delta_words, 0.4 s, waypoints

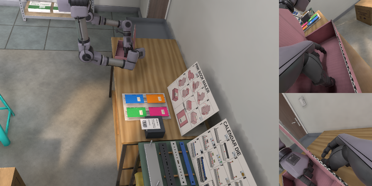R 131 1113 1455, -31 57 76, 93 0 37, 0, tips 15 40 122, 21 55 124, 5 43 72, -11 40 64, -27 37 58. L 51 1224 1554, -1 100 2, -22 -2 97, 54, tips 14 -3 124, 26 -101 123, 5 -43 74, -11 -40 66, -27 -38 60. Base. Camera 2039, 10 73 67, 99 -14 0

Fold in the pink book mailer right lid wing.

R left 3t501509498i499492498m500500499r500500499l500500499 L left 4 down 8 away 3 tipaway 1 close 21t502493500i498529502m500500500r500500500l500500500 B500500500
